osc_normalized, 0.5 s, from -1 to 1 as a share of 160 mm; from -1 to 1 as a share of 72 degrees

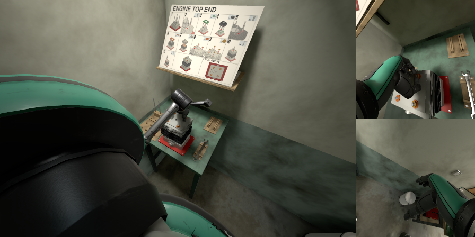R 378 -440 493, 0 0 -100, 100 0 0, 96, tips 15 -12 123, 21 106 124, 4 106 125, -13 107 122, -28 104 102. L 417 343 189, 0 1 -100, -77 -63 0, 2, tips 18 -33 106, 19 -58 107, 7 -43 72, -10 -40 64, -21 -39 57. Base. Head 43 45. Camera 64 56 641, 51 48 -71, 68 -73 -1

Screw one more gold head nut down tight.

[0.000, 0.000, 0.000, 0.000, 0.000, 0.000, -1.00, 0.000, 0.000, 0.000, 0.000, 0.000, 0.000, 0.000, 0.000, 0.000, 0.000, 0.000, 0.000, 0.000, 0.000, 0.000, 0.010, 0.006, -0.004, 0.000, 0.000, -0.315, 1.00, -0.004, -0.012, -0.004, 0.000, 0.007, -0.003, 0.001, -0.002, -0.030, 0.001, 0.001, -0.021, 0.004, -0.004, -0.015, 0.000, 0.000, 0.000, 0.000, 0.000]
